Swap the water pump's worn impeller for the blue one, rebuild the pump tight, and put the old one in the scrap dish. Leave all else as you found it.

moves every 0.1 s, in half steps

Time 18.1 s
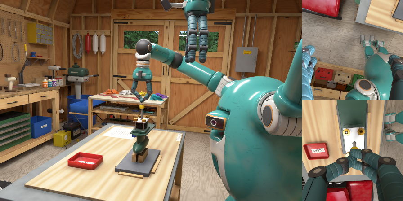C510 R491543497501600500597499476000t500498640i512504644m488504644e533495558 L525494385499600499503501600126t500575645i512426647m488426647e588467357

Ri500501503m500501503
R502500499t500501502i500498501m500498501
Rt500507497i500494498m500495498
Rt500517491i500486494m500487494
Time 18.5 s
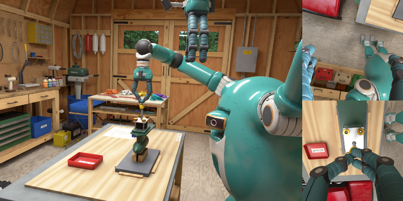C510 R491543497500600500597500476000t500494645i512504646m488505646e533495558 L526494385499600500503500600126t500575645i512426647m488426647e588467357

Rt500513493i500490495m500490495
Rt500500498i500502499m500502499
Rt500486501i500514501m500514501
Rt500482502i500518501m500517502
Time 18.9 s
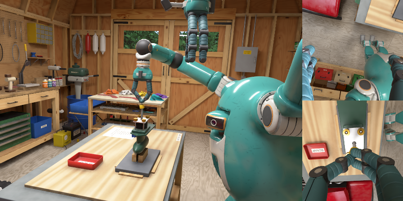C510 R491543497500600500597500476000t500493643i512506645m488507645e533495558 L526494385499600500503500600126t500575645i512426647m488426647e588467357

hold
Rt500492501m500508501
hold
hold
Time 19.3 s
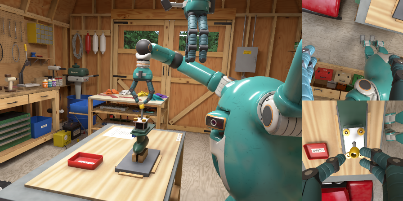C510 R491543497500600500597500476025t500478646i512521647m488521647e533495558 L526494385499600500503500600126t500575645i512426647m488426647e588467357

hold
hold
R497506499505500490500t500501500i500499500m500499500
R495512498507500480500
R492516497508500477500
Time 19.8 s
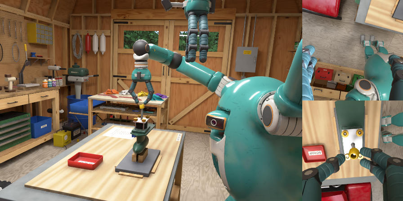C510 R491544497508600503597493476025t500479646i512521647m488520647e531496555 L526493385499600500503501600126t500575645i512426647m488426647e588467357

R495516498509500479500
R498518501
R503518501
R503512501500500500500
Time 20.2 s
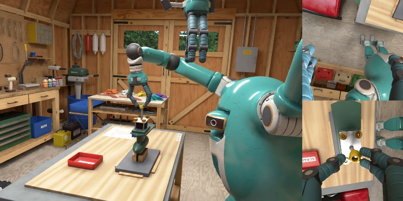C510 R491548496517598507596485476024t500479646i512520647m488520647e528498551 L525494385499600500503501600126t500575645i512426647m488426647e588467357

hold
hold
hold
Rt500505500i500495500m500494500
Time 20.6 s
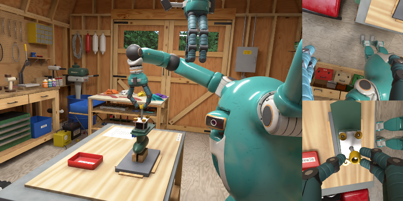C510 R491549496517598507596485476024t500479646i512520647m488520647e528498551 L525494385499600500503500600126t500575645i512426647m488426647e588467357

R500500500500498500500
Rt500505500i500495500m500494500
R500502500500500500500t500505500i500495500m500499499
Rt500505500i500499500m500500499
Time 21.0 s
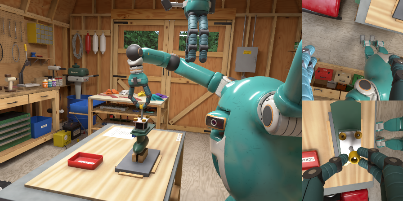C510 R491549496517598507596485476015t500484646i512516647m488517648e528498551 L526494385499600500503500600126t500575645i512426647m488426647e588467357

Rt500509496i500493497m500490496
Rt500518491i500486494m500482493
R500500500t500519490i500484493m500480493
R500498500t500516492i500487495m500482494
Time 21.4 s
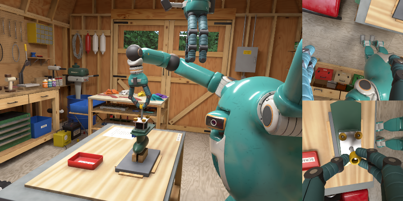C510 R491549497517598507596485476010t500487645i512512645m488516647e528498551 L526494385499600500503501600126t500575645i512426647m488426647e588467357

R499488498t500516492i500489496m500481493
R497480499i500490496
R499474498495500510500t500517491i500489496m500480492
R502474499492500518500t500520490i500487495m500478491
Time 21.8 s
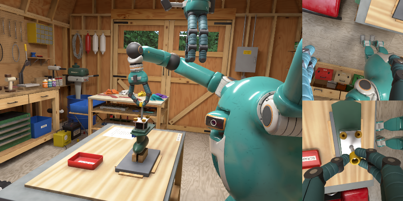C510 R490546496514599506596488476010t500487645i512512645m488517647e529497551 L525493385499600500503500600126t500575645i512426647m488426647e588467357

R505484502491500521500t500516492i500491496m500481492
R503488503493502520500
R501492502496500512500
hold
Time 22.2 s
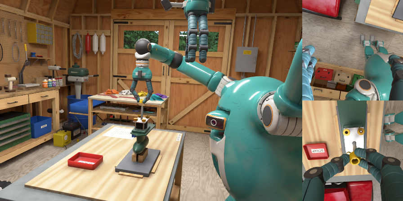C510 R491543497501600500597499477009t500487645i512511645m488517647e532495557 L526494385499600500503500600126t500575645i512426647m488426647e588467357

hold
hold
R502492516
R504488537
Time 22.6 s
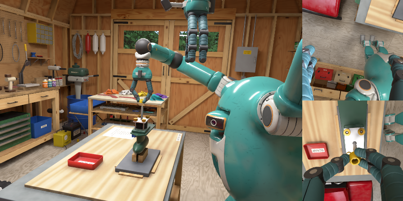C510 R491542498501600500597499477009t500487645i512511645m488517647e533495558 L525494385499600500503500600126t500575645i512426647m488426647e588467357

R504510565
R503542587
R503564597500502500500
R503576597
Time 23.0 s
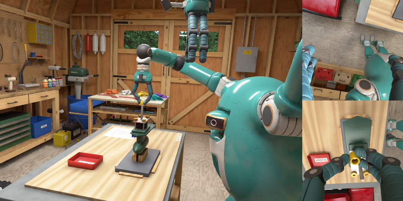C510 R491549515501600500597499476009t500487645i512511645m488517647e540499571 L525494385499600500503500600126t500575645i512426647m488426647e588467357

R504582593e546530559
R504584588501500502500
R503586587
R503592585
